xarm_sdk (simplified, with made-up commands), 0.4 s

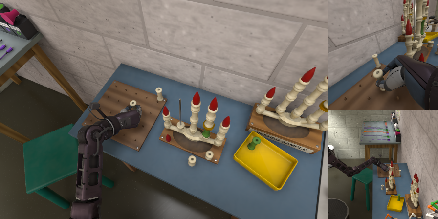R 662 -321 51, 82 -6 -58, -7 -100 0, 5, tips 13 26 104, 13 50 105, 5 37 59, -8 33 53, -17 33 48. Base. Camera 270 -460 672, 51 4 -86, -6 -100 -8
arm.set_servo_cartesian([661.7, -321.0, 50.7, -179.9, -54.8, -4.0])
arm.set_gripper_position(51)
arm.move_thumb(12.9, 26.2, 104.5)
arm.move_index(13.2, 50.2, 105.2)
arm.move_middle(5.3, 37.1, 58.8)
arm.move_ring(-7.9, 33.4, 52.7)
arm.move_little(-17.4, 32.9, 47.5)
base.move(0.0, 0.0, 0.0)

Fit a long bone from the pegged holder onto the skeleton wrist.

arm.set_servo_cartesian([632.8, -346.2, 125.2, -180.3, -55.1, -9.0])
arm.set_gripper_position(0)
arm.move_thumb(14.0, 38.0, 100.9)
arm.move_index(15.1, 37.9, 101.2)
arm.move_middle(5.3, 37.1, 55.8)
arm.move_ring(-7.8, 33.4, 49.7)
arm.move_little(-17.3, 33.5, 44.5)
base.move(0.0, -0.1, 0.0)
